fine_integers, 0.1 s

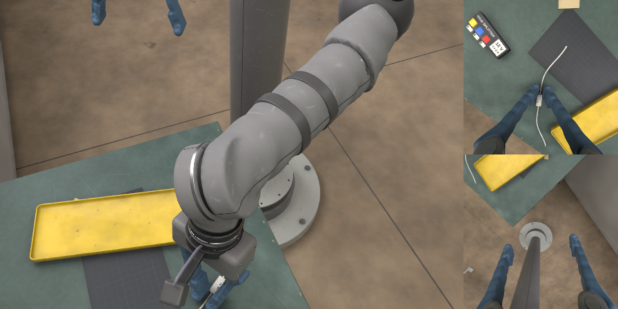R 399 -115 1051, 0 0 -100, 8 -100 0, 124. L 739 108 864, 13 -5 -99, -34 -94 0, 9. Camera 965 209 1505, -59 -17 -79, -28 96 0
39948,-11489,105111,-31381,-1262,6,12400,73936,10758,86435,30624,-5370,2142,874

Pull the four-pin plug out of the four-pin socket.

41015,-10345,104810,-31348,-1394,-692,9200,73874,10617,87834,30599,-5369,2127,0
